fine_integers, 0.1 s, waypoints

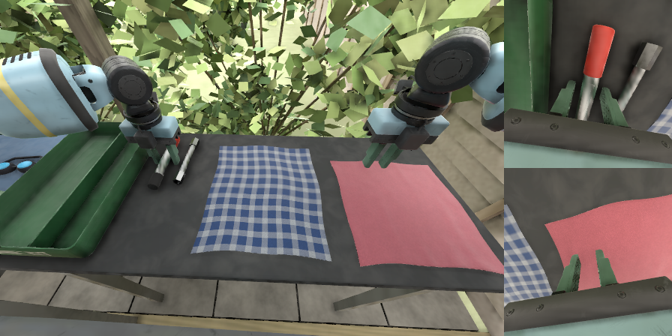R 518 -263 917, 1 0 -100, 0 -100 0, 26. L 554 251 862, 0 0 -100, -1 -100 0, 41. Base. Head 3 49. Camera 218 4 1221, 66 3 -75, 5 -100 0
51817,-26252,91668,31371,40,100,2612,55441,25111,86200,31414,-97,26,4130,0,0,0,492,8497

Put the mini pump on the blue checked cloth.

51846,-26194,91757,31371,39,97,2612,55445,25111,86000,31417,33,-1,130,13,-38,0,476,8494
